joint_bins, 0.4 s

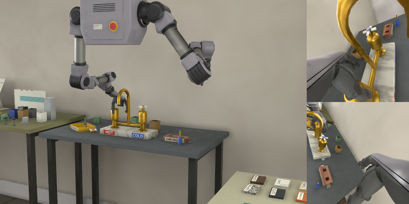R joints -8 38 133 45 -79 -4, 408 -306 358, 0 0 -100, 85 53 0, 96, tips 15 -12 123, 26 105 124, 5 106 125, -16 106 122, -40 102 103. L joints 1 8 94 35 -69 -48, 450 246 147, 0 0 -100, -71 71 0, 74, tips 23 -4 125, 25 -92 125, 5 -93 125, -11 -40 66, -27 -38 59. Torso joints 713. Base. Camera -1669 -1038 561, 89 44 -14, 44 -90 0

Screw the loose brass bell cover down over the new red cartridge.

126 131 128 129 130 130 255 128 128 128 128 128 128 128 128 128 128 128 128 128 128 128 156 129 94 133 130 119 211 125 130 128 128 128 128 128 128 128 128 128 128 128 128 128 128 128 128 128
